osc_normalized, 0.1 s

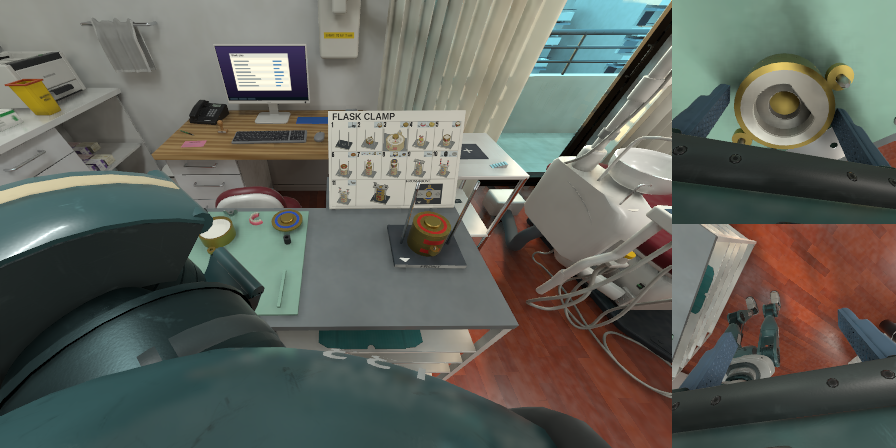R 373 -303 475, 0 0 -100, 0 -100 0, 110. L 26 685 42, 0 0 -100, -12 -99 0, 110. Base. Head 42 45. Camera 90 55 539, 52 47 -71, 67 -74 0

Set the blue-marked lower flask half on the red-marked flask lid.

[0.000, 0.000, 0.000, 0.000, 0.000, 0.000, -1.00, 0.000, 0.000, 0.000, 0.000, 0.000, 0.000, -1.00, 0.000, 0.000, 0.000, 0.000, 0.000]
